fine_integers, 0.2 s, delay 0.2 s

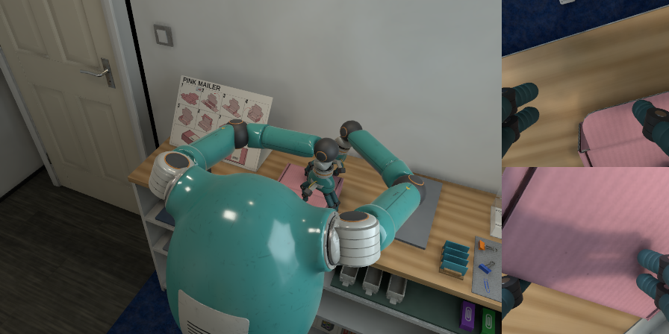R 525 -30 891, -2 33 -94, -65 72 27, 90, tips 0 -54 145, 12 52 147, -12 53 147. L 333 -77 933, 1 2 -100, 33 95 2, 81, tips 0 50 145, 12 -48 146, -12 -48 146. Base. Camera -584 -287 1890, 68 33 -65, 43 -90 -1
52546,-3030,89087,-10365,28151,4938,8969,0,-5434,14517,1152,5206,14668,-1151,5286,14677,33280,-7725,93265,5182,30877,271,8068,0,4963,14506,1152,-4785,14646,-1152,-4846,14645,0,0,0

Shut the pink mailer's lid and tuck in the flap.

52529,-3040,88945,-10335,28149,4859,8876,0,-5435,14616,1152,5015,14687,-1151,5349,14672,35858,-8741,91493,5182,30993,238,8085,0,4965,14500,1151,-4796,14721,-1152,-4871,14646,-2,-3,-3
